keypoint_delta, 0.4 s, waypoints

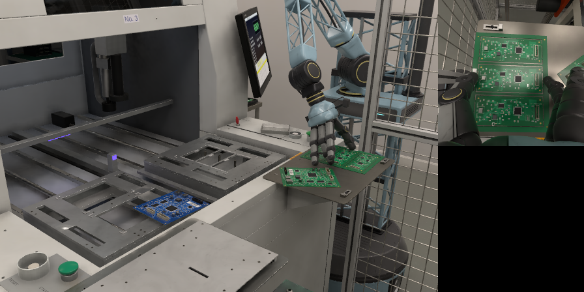R 404 547 1378, 42 84 -35, -63 0 -78, 138, tips 0 -82 177, 30 119 162, 0 80 179, -30 120 161. Camera 1472, 0 36 93, 100 0 0

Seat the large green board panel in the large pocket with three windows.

R501504500490498488511500514t500517503i500487509m500470504r500489508
